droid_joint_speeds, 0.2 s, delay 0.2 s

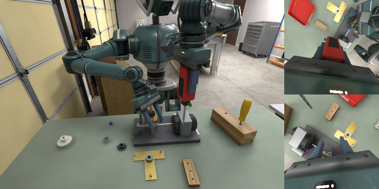R joints 87 38 -94 108 -109 58 30, 504 -58 142, 36 36 -86, 70 -71 -1, 52. L joints 113 6 -100 54 -68 97 -28, 553 37 318, 1 0 -100, -97 -25 -1, 42. Torso joints 489. Base. Camera 958 -104 526, -87 -1 -49, 3 100 -6

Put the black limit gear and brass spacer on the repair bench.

[0.16, 0.35, 0.15, 0.80, 0.03, 0.28, 0.39, 0.53, 0.00, 0.01, 0.00, 0.01, 0.00, 0.00, 0.00, 0.71, 0.002, 0.000, 0.000, 0.00]
